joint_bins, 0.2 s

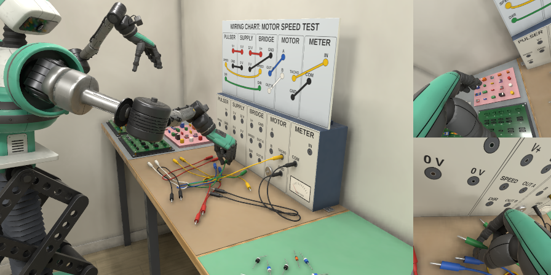R joints 59 64 -66 98 34 -75 99, 554 -387 39, 12 8 -99, 56 -83 0, 0, tips 15 36 125, 16 57 126, 7 44 67, -10 42 60, -21 40 54. L joints 91 9 -55 97 47 -115 65, 489 -39 353, 0 0 -100, -100 0 0, 96, tips 15 12 123, 21 -106 124, 4 -106 125, -13 -107 122, -28 -104 102. Torso joints 253. Base. Camera -320 -1164 510, 67 67 -31, 70 -71 -1

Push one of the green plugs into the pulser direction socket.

129 121 129 132 126 124 128 0 128 128 128 128 128 128 128 128 128 128 128 128 128 128 128 128 128 128 128 128 128 128 255 128 128 128 128 128 128 128 128 128 128 128 128 128 128 128 128 128 128 128
